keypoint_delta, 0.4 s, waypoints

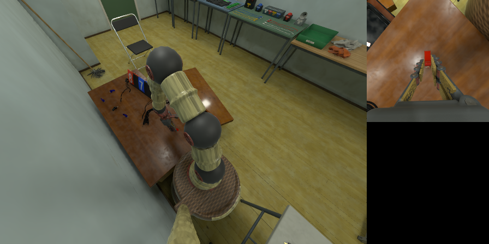R -76 888 462, 27 96 -3, -6 -2 -100, 19. Base. Camera 1070, 0 86 51, 100 0 0

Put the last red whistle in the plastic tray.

R521501652497500504504500513 B500500500
